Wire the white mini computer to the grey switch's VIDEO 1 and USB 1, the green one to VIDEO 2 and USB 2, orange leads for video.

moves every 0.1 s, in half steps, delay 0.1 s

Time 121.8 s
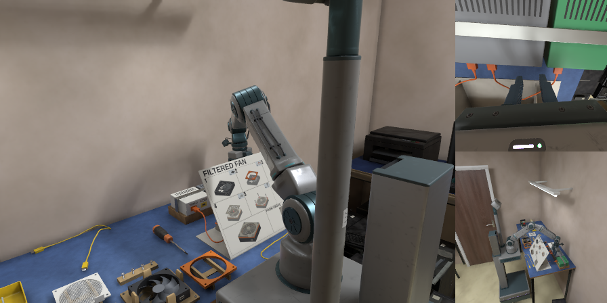C517 R509623565508599494563500578029e513532488

R412496430500456503500
R415498430500452503500
R413500429500450503500
R413500429499450502500
R416500428499448502500
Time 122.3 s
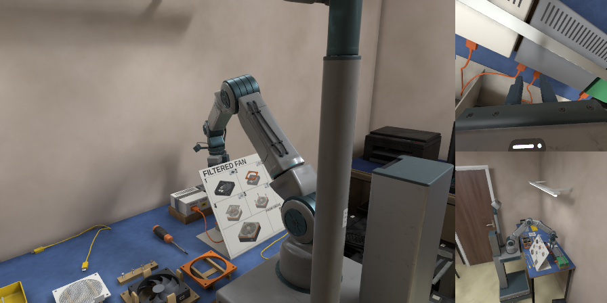C517 R483622545508600499521500598029e506522472

R416500428500446503500
R415498430500444503500
R413498429499444502500
R413500429499444502500
R414500427498444503500
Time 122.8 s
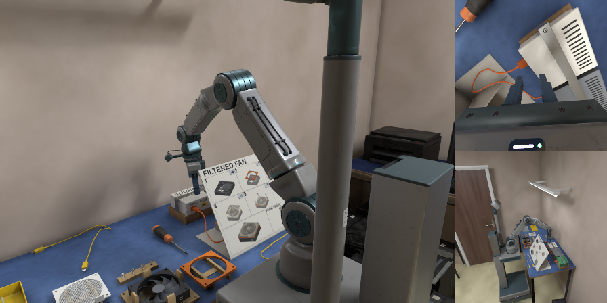C517 R460622526507600502471500596029e502519463

R414500427498442503500
R414502427498442503500e476504475
R416506425499444502500
R417506424499444502500
R418506425498444503500
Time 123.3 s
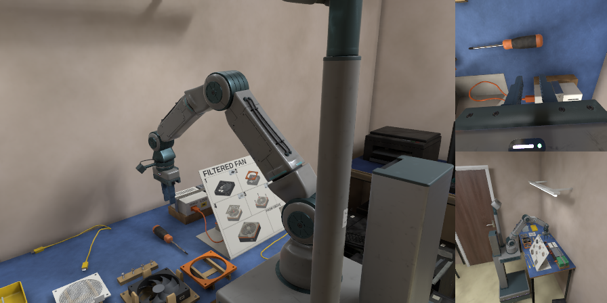C517 R438623506504600503427500568029e495520458

R418506425498446503500
R420508423496448502500
R418508422497448500500
R418506425499450502500
R420506423499450502500
